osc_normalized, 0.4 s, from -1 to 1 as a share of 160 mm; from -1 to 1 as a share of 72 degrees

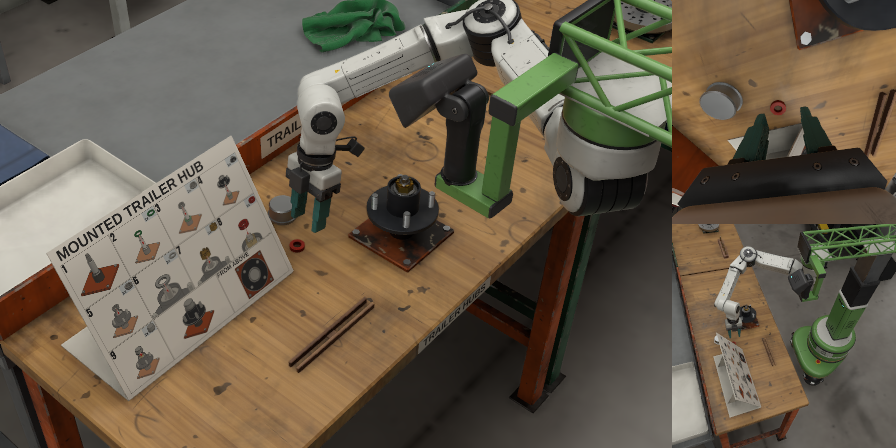R 813 127 74, 0 16 -99, -100 3 1, 46. Base. Camera -147 1054 1280, 51 -53 -68, -72 -69 0

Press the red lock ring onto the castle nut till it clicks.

[0.068, 0.091, -0.144, 0.005, 0.001, 0.001, 0.03, 0.000, 0.000, 0.000]
